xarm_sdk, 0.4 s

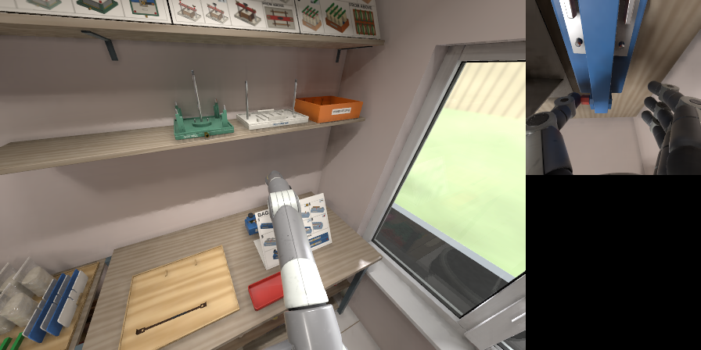R 826 -290 101, 15 -45 -88, 98 16 9, 111, tips 0 -68 176, 30 66 178, 0 66 178, -30 66 178. Base. Camera 26 131 885, 81 -25 -53, -29 -96 0
arm.set_servo_cartesian([826.4, -290.2, 101.2, 174.4, 27.6, 96.4])
arm.set_gripper_position(619)
arm.move_thumb(0.0, -68.3, 176.1)
arm.move_index(30.3, 66.3, 178.1)
arm.move_middle(0.0, 65.8, 178.3)
arm.move_ring(-30.3, 66.0, 178.2)
base.move(0.0, 0.0, 0.0)

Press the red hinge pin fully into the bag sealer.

arm.set_servo_cartesian([831.0, -289.0, 101.2, 174.3, 27.7, 96.4])
arm.set_gripper_position(622)
arm.move_thumb(0.0, -67.8, 175.9)
arm.move_index(30.3, 66.7, 178.1)
arm.move_middle(0.0, 66.2, 178.1)
arm.move_ring(-30.3, 65.8, 178.1)
